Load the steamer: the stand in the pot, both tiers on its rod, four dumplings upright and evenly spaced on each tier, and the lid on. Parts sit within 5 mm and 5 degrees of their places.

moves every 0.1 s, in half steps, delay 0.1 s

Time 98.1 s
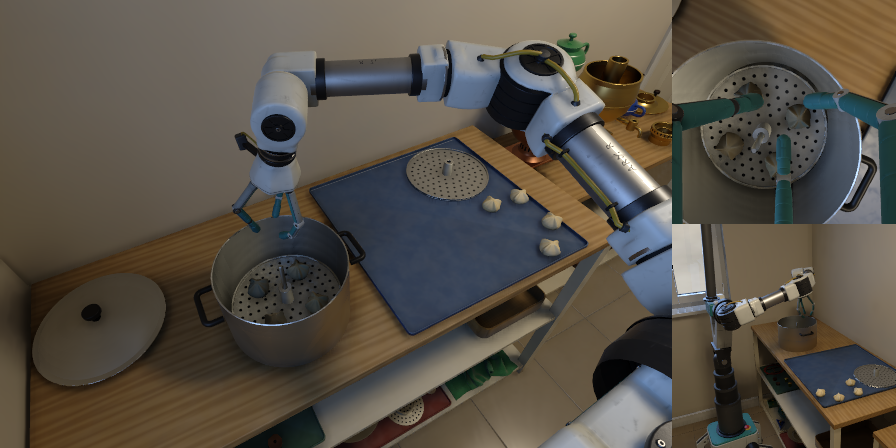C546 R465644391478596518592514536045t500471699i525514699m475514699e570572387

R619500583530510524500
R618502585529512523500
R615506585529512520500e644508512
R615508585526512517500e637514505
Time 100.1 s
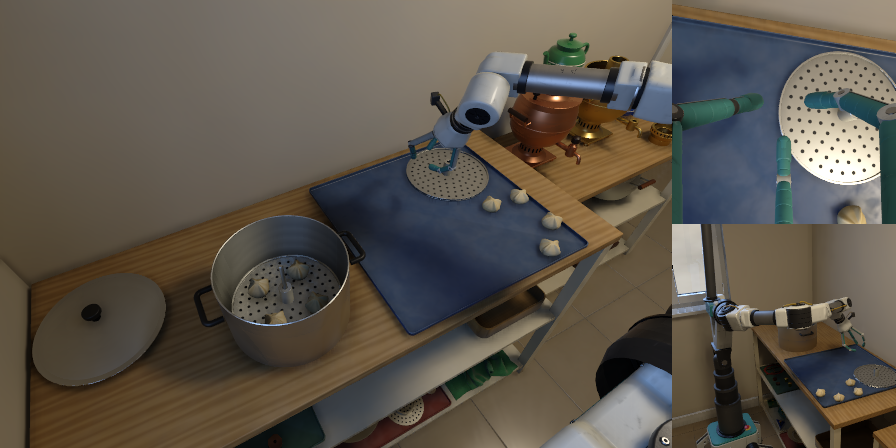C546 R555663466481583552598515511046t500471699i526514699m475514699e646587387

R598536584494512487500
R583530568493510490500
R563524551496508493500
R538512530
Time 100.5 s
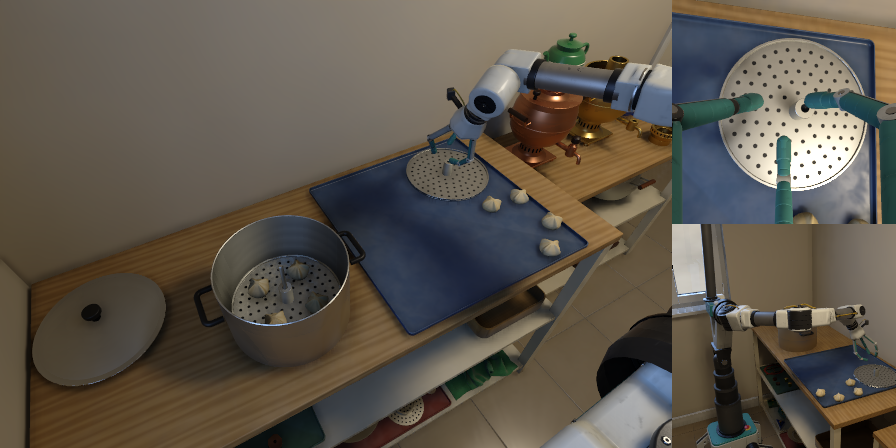C546 R571670480490587549600509505046t500471699i526514699m475514699e646589388

R518504514500502497500
hold
hold
hold
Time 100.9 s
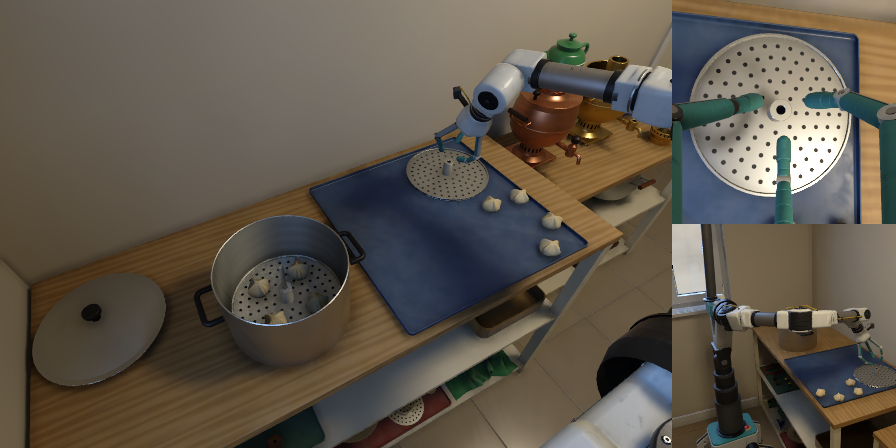C546 R576672484493587548600507503046t500471699i526514699m475514699e645590388

R500500500493500498500i499500500m501500500
R500506506483500496500t500504500i494497499m506497499
R498514513472500496500t500501500i499500500m501500500
R496520517462500494500
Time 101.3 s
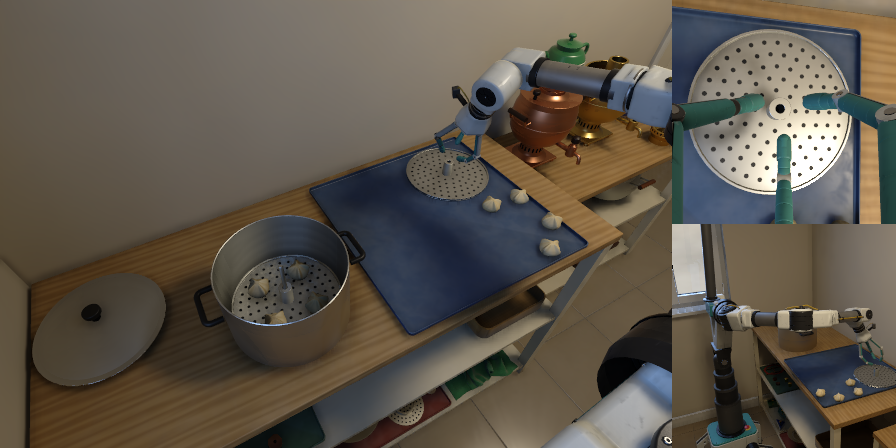C546 R577673485494590544600506502040t500473699i522513699m478513699e643590389

R496526520456500494500
R495532518456500494500
R495540515462500494500
R495544510469500496500
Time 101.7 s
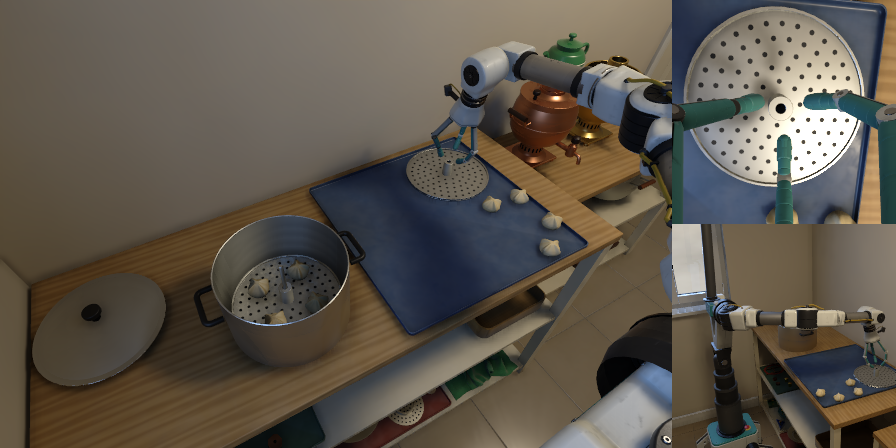C546 R577679487497598522600502501043t500472699i524514699m476514699e628594395

R497546506
R499542499
R500530497497500500500
hold
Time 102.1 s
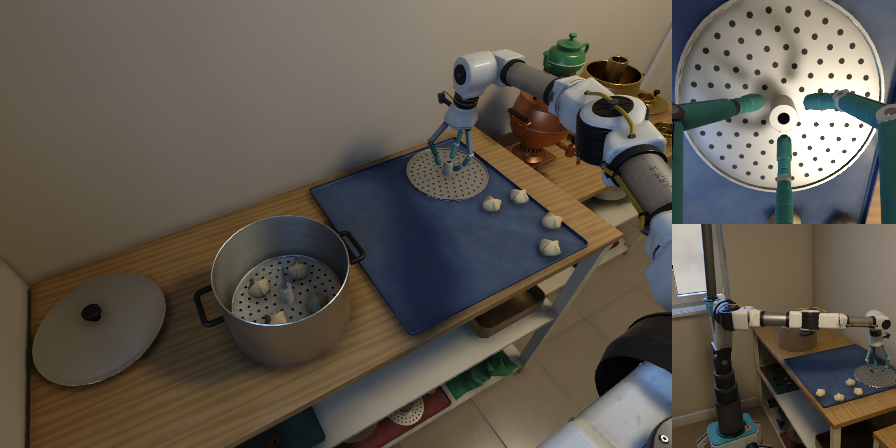C546 R576687488499599511600501501043t500472699i524514699m476514699e613602397

hold
hold
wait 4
R500496492
hold
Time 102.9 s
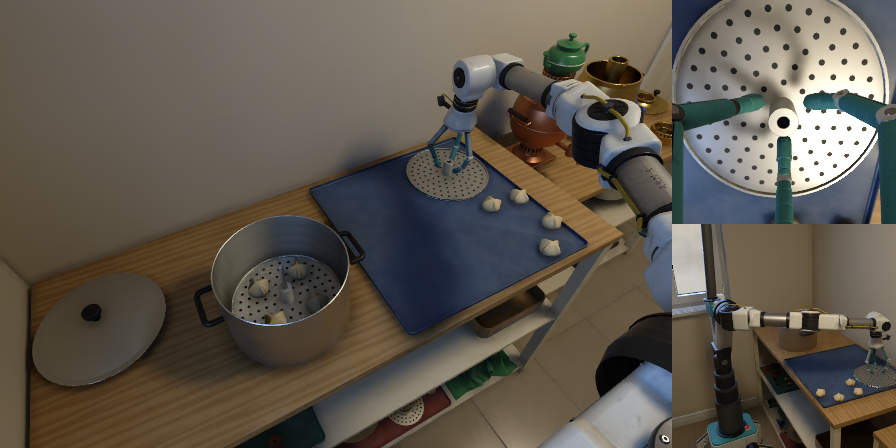C546 R576688488499599510600501501043t500472699i524514699m476514699e612603397

hold
hold
hold
Rt500504500i496497500m504497500
hold
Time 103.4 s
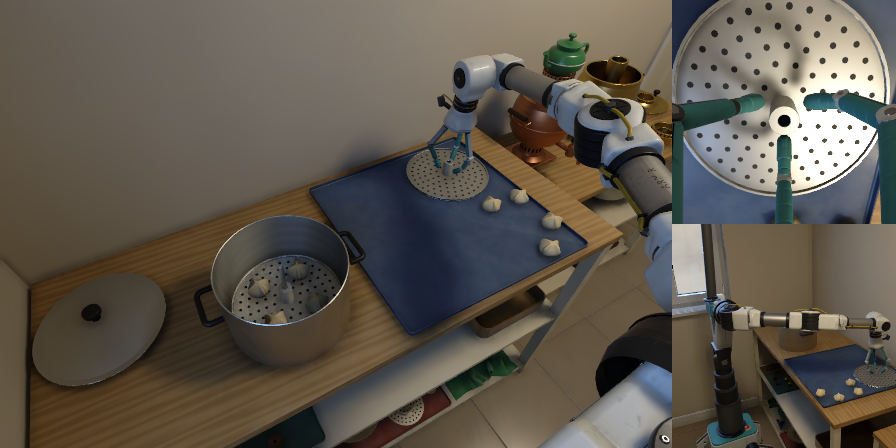C546 R576688487499599511600501501043t500472699i524514699m476514699e613603397

Rt500504500i496498500m504497500
Rt500504500i496498500m504498500
Rt500504500i496498500m504498500
Rt500504500i496498500m504498500
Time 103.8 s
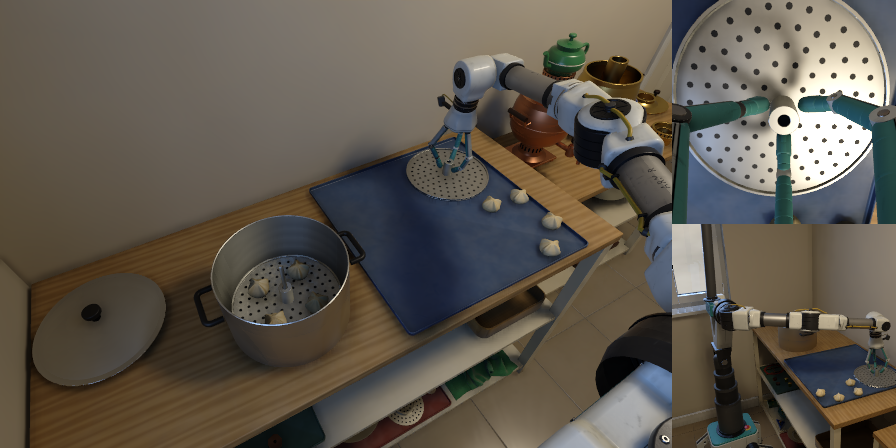C546 R576688487499599511600501501030t500478699i518511699m482510699e613603397

Rt500504500i496498500m504498500
Rt500504500i496498500m504498500
Rt500501500i499499500m502499500
Rt500505498i492495497m508495497
Rt500510496i486491494m514491494
Rt500513496i482490493m517489493
R499482496t500513496i483490494
R499460496m516490494
